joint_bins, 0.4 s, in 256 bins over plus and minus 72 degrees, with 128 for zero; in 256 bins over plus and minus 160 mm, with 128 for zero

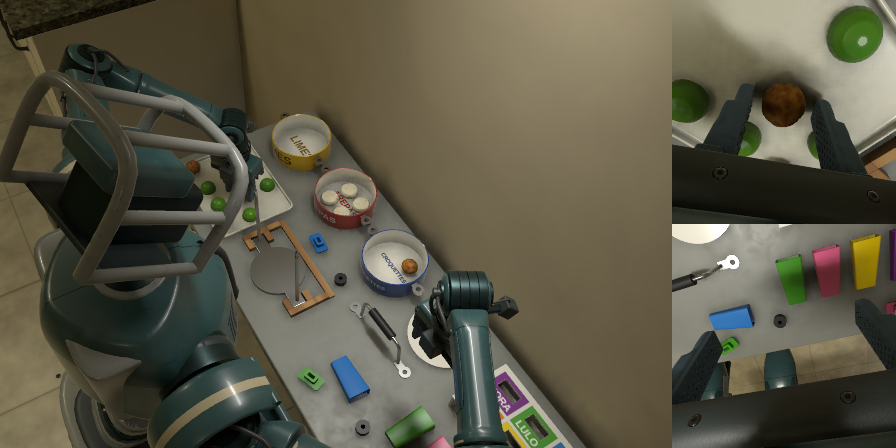R joints 99 58 -89 116 -82 96 -120, 401 -239 247, 1 0 -100, -2 -100 0, 110. L joints 87 80 -118 109 -102 61 62, 351 408 25, 0 0 -100, 49 -87 0, 48. Torso joints 398. Base. Camera -15 -524 1214, 34 50 -80, 85 -52 4

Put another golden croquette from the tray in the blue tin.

128 128 128 128 128 128 128 255 127 128 128 128 128 127 128 112 128 128 128 128
